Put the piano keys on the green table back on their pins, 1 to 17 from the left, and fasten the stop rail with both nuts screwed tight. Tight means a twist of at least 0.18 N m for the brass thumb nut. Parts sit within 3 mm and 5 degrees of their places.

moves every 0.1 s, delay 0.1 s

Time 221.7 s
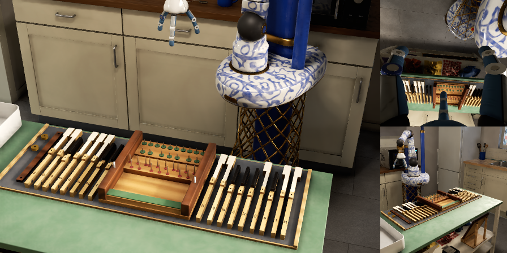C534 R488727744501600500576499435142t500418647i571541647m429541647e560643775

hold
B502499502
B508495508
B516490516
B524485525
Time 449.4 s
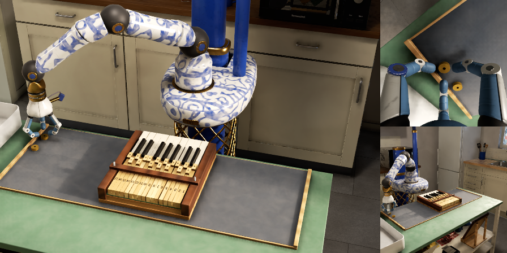C534 R371794677501600501523501403036t500474632i523513633m477513632e439688688

hold
hold
R500503500
R501507499
R501510499
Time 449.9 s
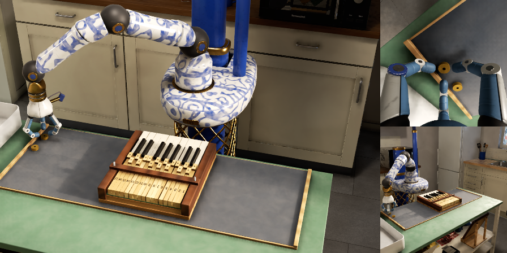C534 R371795677501600501523501403036t500474632i523513633m477513632e438689688

R501511500
R500509500
R500507500
hold
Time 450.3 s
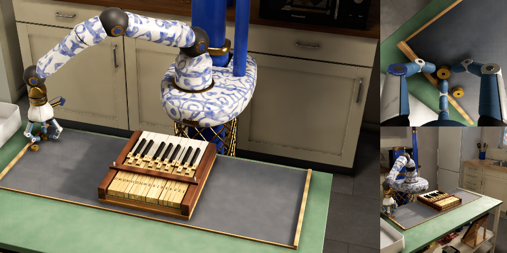C534 R371799676501600501523501403036t500474632i523513633m477513632e437691688

R500501500
Rt500503500i497499500m502499500
Rt500508500i492496500m507496500
Rt500511500i490494500m510494500
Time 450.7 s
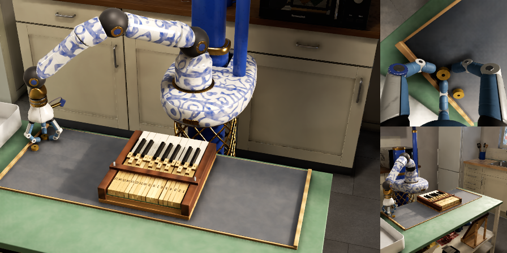C534 R371799676501600501523501403030t500477632i520512633m479512632e437691688

Rt500500499i498499498m502499499
Rt500501498i496498496m503498497
Rt500503497i494496494m505497495
Ri493496496m506496496
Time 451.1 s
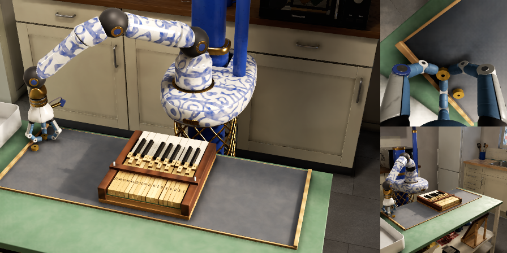C534 R371799676501600501523501403022t500480631i516509631m483510631e437691688

R500497500t500505498m507496497
R500495500i494497497
R500491500
R500487500
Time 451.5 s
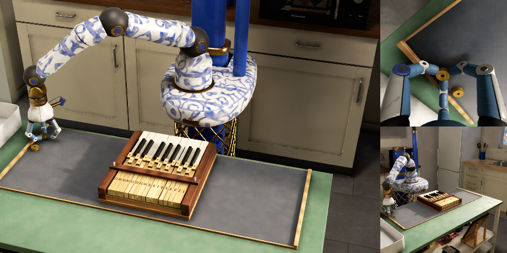C534 R371797676501600501523501403020t500481632i515509631m484509631e438690688

R501485500t500504498i495497498m505497497
R501487500t500503498i496498498m504498497
R500491500m504498498
R500495500
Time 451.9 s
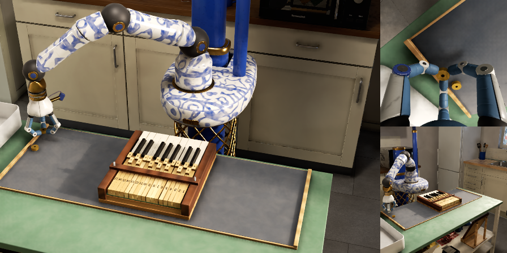C534 R371792676501600501523501403021t500481632i515509631m484509631e439687688

hold
R500499500
hold
hold
R501493500500499500500
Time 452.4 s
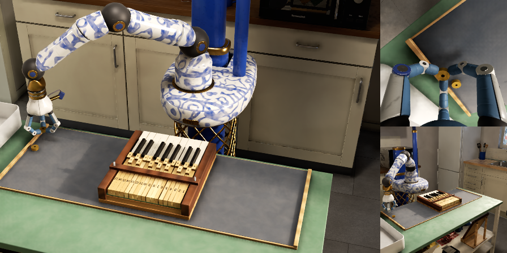C534 R371792676501600501523501403021t500481631i515509631m484509632e439687688

R502484499500497500500
R505473496500493500500e511485499
R509466492500488500500
R516465486500484500500
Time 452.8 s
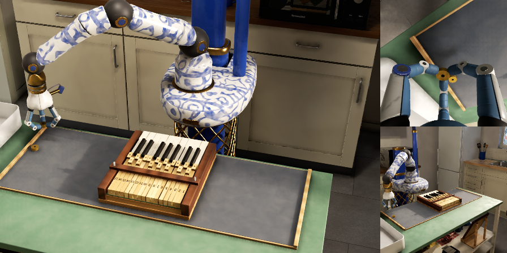C534 R373782675501600501532500405021t500481631i515509631m484509632e443681689

R522471481500482500500t500504498i495497497m505497497
R525479477500482499500t500505498i494497497m506496496
R527487476501482499500i493496496
R527494476501482499500t500505497m507496495
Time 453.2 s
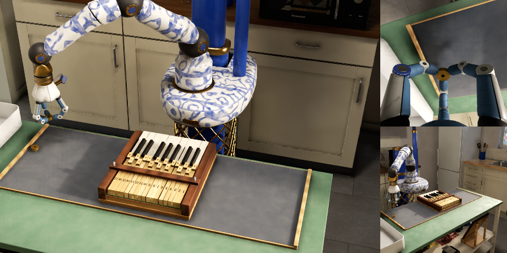C534 R383773666500600501556500417020t500482632i515509631m484509631e451673688

R527497476500482499500
R525499477500482499500m507496496
R525499478500481500500
R525499478500481500500
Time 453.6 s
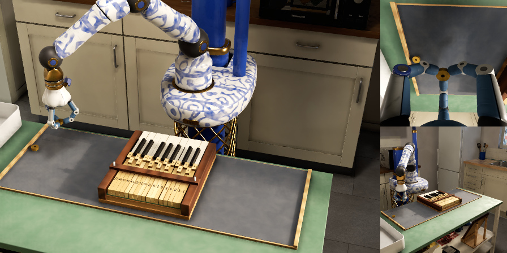C534 R394772656500600501576500435020t500482631i515509631m484509631e457669686

R525499478500482499500
R524500478500482499500
R524500479500482499500
R525500479499482499500
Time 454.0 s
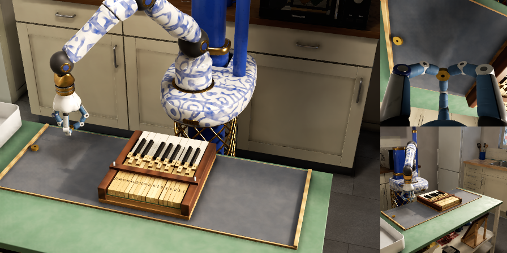C534 R403772649501600501589500454020t500482631i515509631m484509631e461667685

R525500478499482500500e512497494
R525500478500481500500
R526499477500481500500
R526499477500482499500
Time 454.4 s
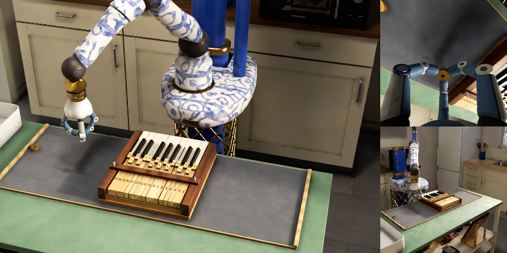C534 R415772638501600501598500483020t500482631i515509631m484509631e466665682

R527500476500482499500
R529500474500482500500
R530500473500482500500
R531500473500482500500
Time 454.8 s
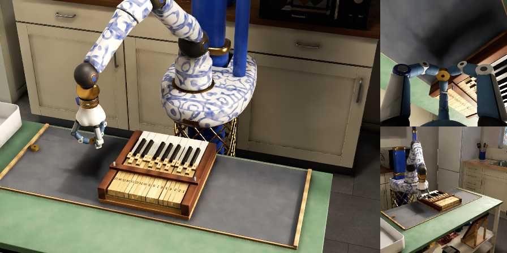C534 R426772628501600501600499509020t500482631i515509631m484509631e470665680

R531501473499483499500
R527501476499487500500
R523502480500491500500
R516503486500495500500
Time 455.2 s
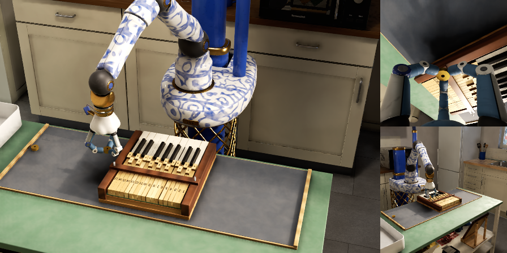C534 R437772619500600501596499527020t500482631i515509631m484509631e473666677

R510503491
R505501496
hold
R500500500
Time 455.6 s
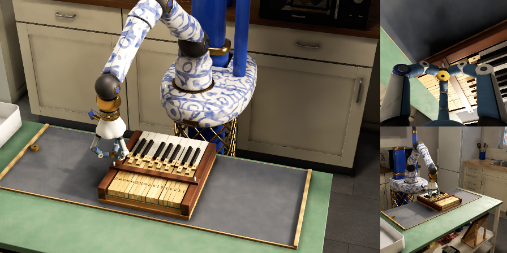C534 R441773615501600501595499530020t500482631i515509631m484509631e474667675

hold
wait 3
R500500500
R500502500
R500504500
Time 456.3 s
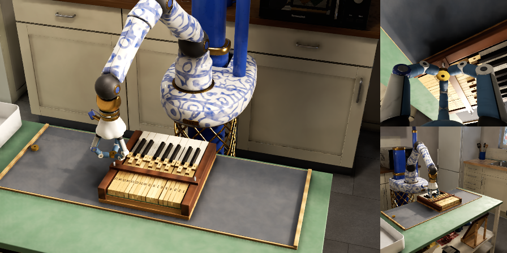C534 R440774615501600501595499530020t500482631i515509631m484509631e474667675

R500505500
R500504500
R500504500
R500504500
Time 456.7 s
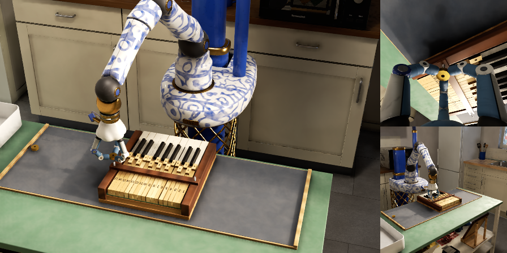C534 R440776615501600501595499530020t500482631i515509631m484509631e474668674

R501504499
R501504500
R500503500
R500503500
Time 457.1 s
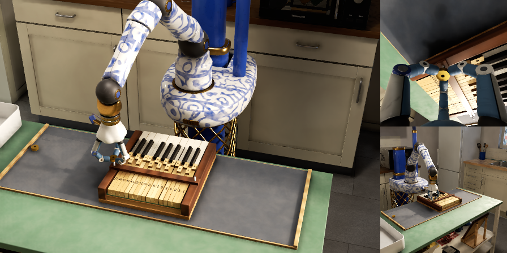C534 R441778615501600501595499530020t500482631i515509631m484509631e473669673

R500503500
R500503500
R500502500
R500502500
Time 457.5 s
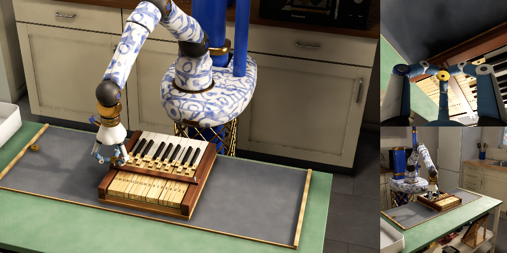C534 R441779615501600501595499530020t500482631i515509631m484509631e473669673

R500503500
R500503500
R500503500
R500502500
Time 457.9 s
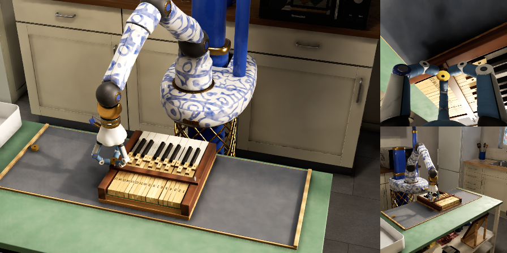C534 R441780615501600501595499530020t500482631i515509631m484509631e473670672

R500503500
R500500500
hold
hold
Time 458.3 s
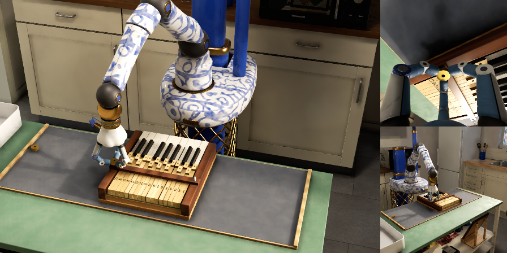C534 R441781615501600501595499530020t500482631i515509632m484510631e473670672

Ri492496495
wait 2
R500499500500503500500
R500499500500522500500i491495494
R500499500500543500500
R500499500500554500500
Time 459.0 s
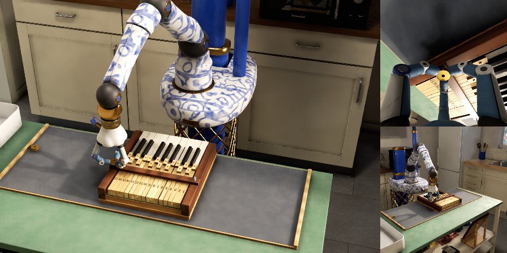C534 R441781615501600501598499518020t500482631i515509632m485510631e474670672

R499499499500556500500
R499499499500556500500
R500499500500556500500
R500499500500556500500e517504490
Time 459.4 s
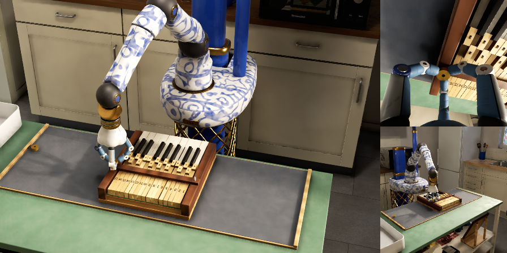C534 R441781615501600500576500435020t500482631i515509632m485510631e480671668

R499499500501556500500
R499499500501556501500
R499499500500557501500
R500499501500557500500
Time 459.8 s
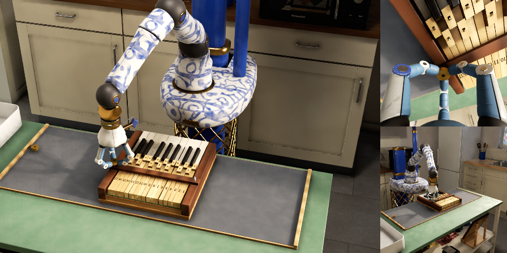C534 R441781615501600501515501401020t500482631i515509632m485510631e485672665

R500499501500556500500
R500499501500556500500
R500499501500556501500m506494496e516507491
R500499501500556501500
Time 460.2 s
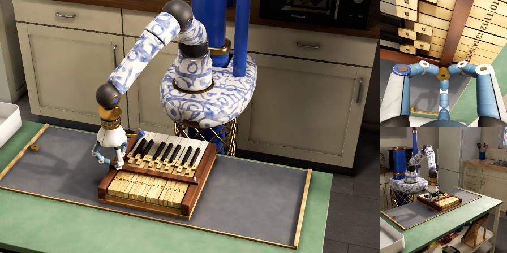C534 R441781615501600501431501428020t500482631i515509632m485510631e492675661

R501499501500556500500
R501499501500556500500
R501499501500556500500e515510491
R501499501500556501500
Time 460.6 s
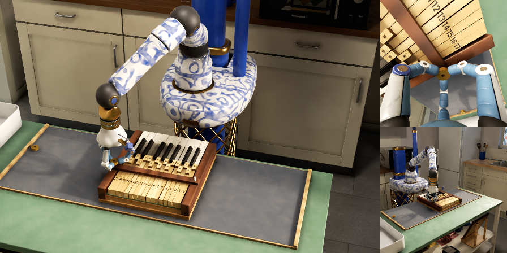C534 R440781615501600501400501501020t500482631i515509632m485510632e498679657

R501499501500556501500i490496493
R502499501500556501500
R502499501500556500500
R502499500500556500500e512513493
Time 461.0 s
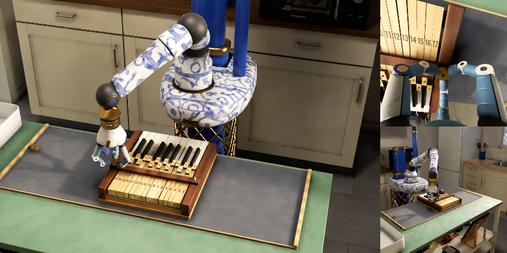C534 R440781615500600501431500573020t500482631i515509632m485510632e502683654

R502499500500556500500
R502499500500556501500m506494495
R502499500500553501500
R502499500500534500500
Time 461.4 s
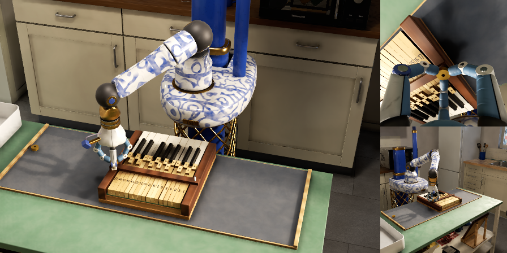C534 R440781615501600501505499600020t500482631i514510631m485510632e507688652

R502499500500513500500
hold
hold
R500499500500500500500
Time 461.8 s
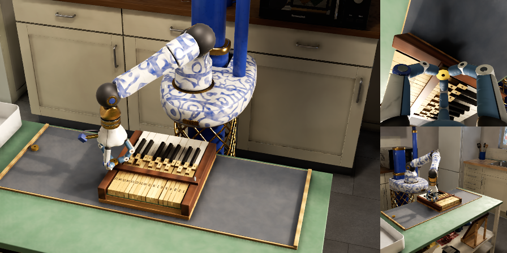C534 R440781616500600500526499597020t500482631i514510631m485509632e507689651

Ri492494494
hold
hold
R502499499500498500500t500504498i493495495m505495496
R502499499501497500500t500502499i497498498m502498499
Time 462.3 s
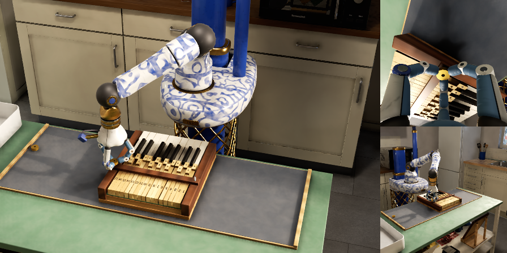C534 R440781616500600500526500597020t500482631i514510631m485509632e507689651

R502500499501496499500t500499500i500501500m499500500
R502500499500493499500i501500500m499501500
R501500500500476500500t500498500i501500500m498501500
R501500500500458500500t500497500i501500499m498501500
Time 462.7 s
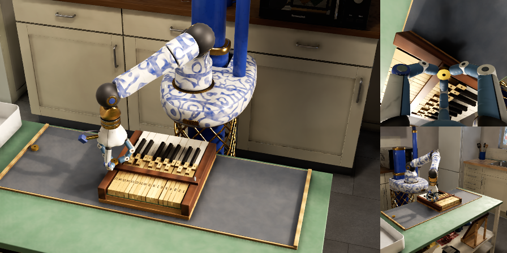C534 R441781615501600501511499599024t500480632i517512632m484510632e506688652

R500500500500448500500t500496500i502500499m497502500
R500500500500446500500e491490506
R500500500500446500500t500499500
R499499500500446499500m499500500
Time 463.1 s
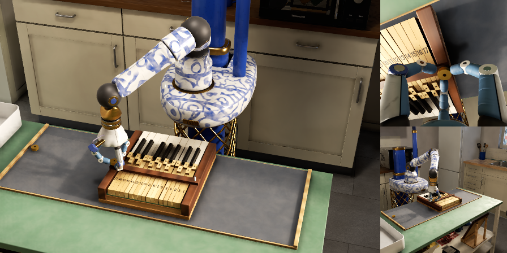C534 R441781615500600501439500579030t500476632i519512632m481512632e503683655

R499499501500446499500
R499499501500447500500i501500500m499500500
R500500500500447500500t500499501i502500501e491492506
R500500500500447500500
